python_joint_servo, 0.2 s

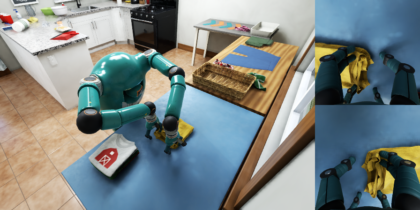R joints 119 59 -98 124 89 -61 0, 399 -74 801, 0 13 -99, 0 99 13, 56, tips 0 -37 145, 12 36 147, -12 36 147. L joints 126 13 -104 55 -70 79 -26, 549 -75 802, 1 15 -99, 1 -99 -15, 56, tips 0 37 145, 12 -36 147, -12 -36 147. Torso joints 385. Base. Camera 838 -491 1574, -52 54 -66, 73 68 -3
right.servo_j([2.078, 1.022, -1.707, 2.169, 1.554, -1.069, 0.006])
right.gripper.move(0.056)
right.move_thumb(0.000, -0.037, 0.145)
right.move_index(0.012, 0.036, 0.147)
right.move_middle(-0.012, 0.036, 0.147)
left.servo_j([2.203, 0.231, -1.806, 0.954, -1.227, 1.373, -0.452])
left.gripper.move(0.056)
left.move_thumb(0.000, 0.037, 0.145)
left.move_index(0.012, -0.036, 0.147)
left.move_middle(-0.012, -0.036, 0.147)
torso.move(0.385)
base.move(0.000, 0.000, 0.000)

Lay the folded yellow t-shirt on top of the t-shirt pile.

right.servo_j([2.067, 1.023, -1.703, 2.162, 1.556, -1.053, -0.004])
right.gripper.move(0.047)
right.move_thumb(0.000, -0.032, 0.145)
right.move_index(0.012, 0.031, 0.147)
right.move_middle(-0.012, 0.031, 0.147)
left.servo_j([2.202, 0.216, -1.815, 0.935, -1.227, 1.396, -0.459])
left.gripper.move(0.046)
left.move_thumb(0.000, 0.032, 0.145)
left.move_index(0.012, -0.031, 0.147)
left.move_middle(-0.012, -0.031, 0.147)
